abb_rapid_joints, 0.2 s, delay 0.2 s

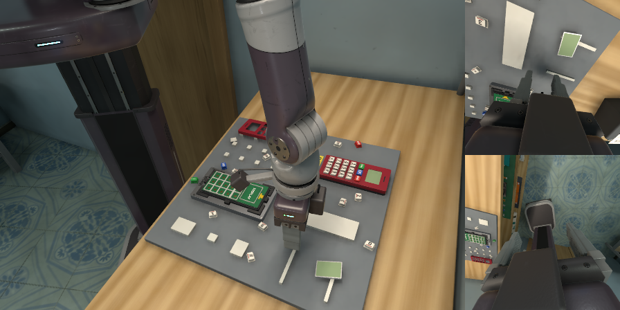R joints -22 18 24 119 0 19 22, 341 -76 287, 0 0 -100, 0 -100 0, 94. L joints 43 82 -8 92 -1 14 29, 365 475 58, 0 0 -100, 95 -32 0, 41. Torso joints 935. Base. Camera 716 427 572, -74 -9 -67, -1 99 -12
T_ROB_R: MoveAbsJ [-21.6,17.8,23.9,119.3,0.0,19.0,21.6], vmax, fine, tool0;
T_ROB_R: g_MoveTo 94.0;
T_ROB_L: MoveAbsJ [43.1,82.5,-7.8,91.9,-0.7,13.5,29.0], vmax, fine, tool0;
T_ROB_L: g_MoveTo 41.3;
Set_torso [935.3];
Set_base [0.0,0.0,0.0];

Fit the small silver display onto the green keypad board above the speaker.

T_ROB_R: MoveAbsJ [-21.6,17.7,24.0,119.4,0.0,19.0,21.5], vmax, fine, tool0;
T_ROB_L: MoveAbsJ [40.6,85.4,-8.2,83.8,-29.6,9.9,62.9], vmax, fine, tool0;
